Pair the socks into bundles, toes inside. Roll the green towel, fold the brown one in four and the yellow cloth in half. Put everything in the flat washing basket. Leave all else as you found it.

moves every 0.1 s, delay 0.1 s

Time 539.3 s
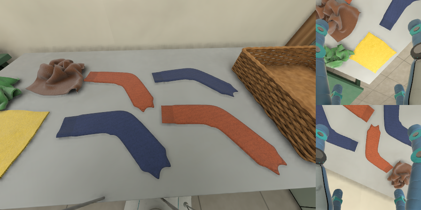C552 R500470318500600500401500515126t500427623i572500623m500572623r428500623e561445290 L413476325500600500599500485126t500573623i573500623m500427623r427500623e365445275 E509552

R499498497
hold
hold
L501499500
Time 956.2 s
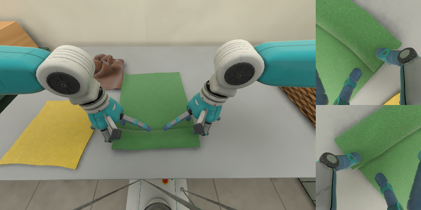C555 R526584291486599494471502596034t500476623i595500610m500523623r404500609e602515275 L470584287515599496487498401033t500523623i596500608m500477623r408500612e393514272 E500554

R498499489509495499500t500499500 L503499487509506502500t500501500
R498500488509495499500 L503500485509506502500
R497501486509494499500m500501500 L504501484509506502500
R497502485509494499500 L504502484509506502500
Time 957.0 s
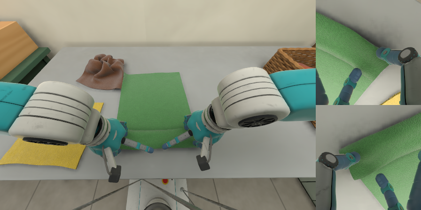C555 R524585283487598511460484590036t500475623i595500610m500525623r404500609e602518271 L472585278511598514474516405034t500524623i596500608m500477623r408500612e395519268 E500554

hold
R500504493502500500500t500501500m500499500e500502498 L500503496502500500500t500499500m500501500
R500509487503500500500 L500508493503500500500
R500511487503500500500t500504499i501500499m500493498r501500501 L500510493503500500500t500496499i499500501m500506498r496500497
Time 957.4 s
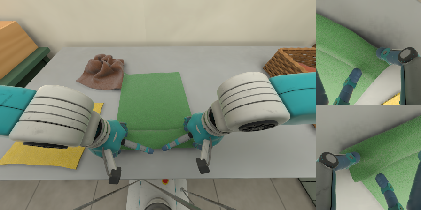C555 R525587282487598513459483590035t500476623i595500610m500525623r404500609e602518271 L472587277511598515474517405033t500523623i596500608m500477623r408500612e395519268 E500554

R500510492503500500500t500502500m500497500r499500500 L500510495503500501500t500498500i500500501m500502500r496500496e503504496
R501509496503500500500t500503499m500495498r501500501 L500510497503500501500t500497499i499500501m500505498r497500497e503503497
R501509498503500500500t500499500m500501500r500500499 L500509499503500500500t500500501i499500500m500499501r498500498
R500509500503500500500t500500501i502500498 L500509500503499500500i500500499
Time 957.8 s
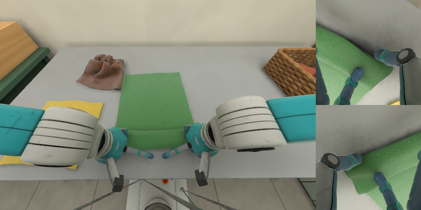C555 R525592279487598517460479589028t500479623i595500610m500520622r405500609e602522267 L472592275510598519474521406026t500520622i595500609m500481622r405500609e396522266 E500554

R500508500503500500500t500502501m500499501 L500507500503499500500t500498501i502500498m500500501
R500504499503500500500t500504499i501500499m500495499r498500498 L500504500503500500500t500497499m500505499
R500501500503501500500t500503500i502500498m500498501 L500501500503500500500t500496500m500503500
R500500500503501500500t500504498m500495498 L500500500502500501500t500496499m500506498
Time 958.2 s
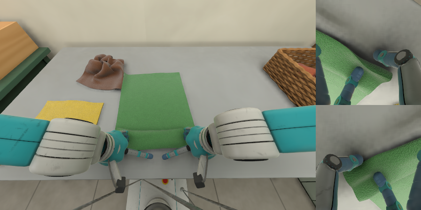C555 R525595279487597521460475588024t500481623i594500610m500519622r407500611e602523265 L472595276510597524474525407023t500518623i593500611m500482623r404500609e397524264 E500554

Rt500511495i499500500m500485493r499500499 L500500499503500501500t500491496i500500499m500513494r504500504
R500500500503500501500t500519490i497500502m500474484r501500501 L500500499503500500500t500485492i498500502m500522487r505500504
R500499500504500501500t500520487i495500504m500472480r504500503 L500499499503500500500t500486492i495500504m500520488r505500504
R500499499504500501500t500516490i496500503m500479484r505500504 L499499500504499500500t500505504i505500496m500491505r497500498
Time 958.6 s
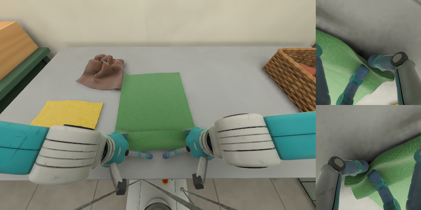C555 R525595279486595526461470587002t500491618i589500615m500507617r409500613e602524263 L472595276509596528474529408002t500508619i590500614m500493618r408500612e397525262 E500554

R500499499504500501500i497500502r505500503 L500499500505499499500t500500501i505500496m500502500r497500498
R500500499505500501500r505500503 L500500499506500499500t500490494i502500498m500515490r502500501
R501500499506500501500m500478484r504500503 L500500499506500499500t500480486i497500503m500528479r505500504
R501500499504500501500t500516490i501500499r506500503 L500499499504500500500i494500504r505500504
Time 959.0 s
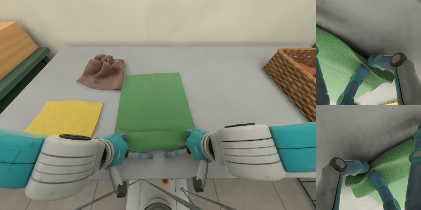C555 R525595279485593533461464585002t500492619i583500619m500507618r415500617e603526261 L472595276510593536476537410002t500508619i592500612m500493619r409500613e397526260 E500554

R500499500t500516489m500477483r505500503 Lt500483488i495500504m500524481r505500504
Rr502500501 Li494500504m500525481r506500504
Rt500517488i503500498r503500501 Li494500504r506500504
Rm500476482 Li494500504r506500503
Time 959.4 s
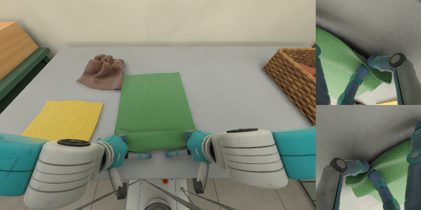C555 R525595279484593534461462584002t500492619i581500620m500507618r419500620e603526261 L472595276510592537475538411002t500508620i587500616m500493619r414500617e397527260 E500554

Rr503500501 Li494500503m500525480r505500503
Rr503500502 Lr505500503
Lr505500503
Li496500502r503500502
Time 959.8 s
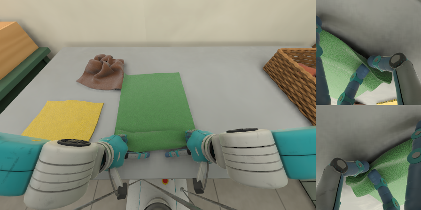C555 R525595279484593534461462584002t500492620i582500620m500507619r423500622e603526261 L472595276510592537475538411002t500508620i580500620m500493619r421500620e397527260 E500554

Rr501500500 Li496500502
Rr499500499
Rr499500499 Lr499500499
R500499499r501500500 L500499499
R501497493499501499500 L500497493498500501500
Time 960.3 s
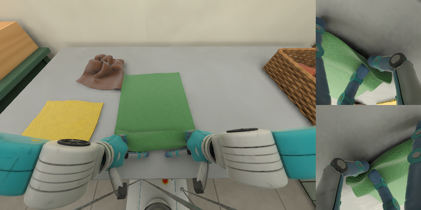C555 R525595279484593534461462584002t500492620i582500619m500507619r424500621e603526261 L472595276510592537475538411002t500508620i576500622m500493619r422500621e397527260 E500554

R501494487497501498500 L501494487496500502500r501500500
R501493485496501497500 L502492485496500503500r502500501e505502502
R501493487496501496500 L502492486496500503500r503500501e505502503
R500493489496501496500 L502493489495499503500e505501503
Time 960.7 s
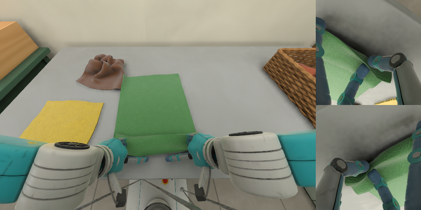C555 R525593274488595530461467586002t500492620i582500619m500507619r425500622e602527260 L472593271507594532474533409001t500508620i576500622m500493619r423500621e399527260 E500554

R499492492496501497500 L502493491495499503500
R500492494494501497500 L501492494493500503500
R500492496491501496500e494496511 L501491495490500503500
R499491497490501495500 L501491497489499502500
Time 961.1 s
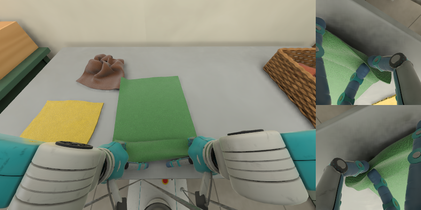C555 R525590271493597523461477589002t500492620i582500619m500507619r425500622e600526263 L473590267502597523473523406001t500508620i576500622m500494619r425500622e401527262 E500554

R499491498490501495500 L500492498490499503500
R499492498490501496500 L500493499490499503500
R500494500490501496500 L501493499489499503500t500482487
R500495502489501495500t500518487 L500494502488498503500
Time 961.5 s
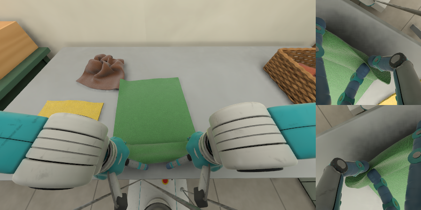C555 R525587270499600510461491592002t500492620i582500619m500507619r425500622e598525265 L473588266499600510474509404001t500508620i576500622m500494619r425500622e402526264 E500554

R499495504487501495500 L500495504487498503500
R499495506487502495500 L500496506487498504500
R500495508487502495500 L500496507487498504500
R499496509487502495500 L500496509486498503500
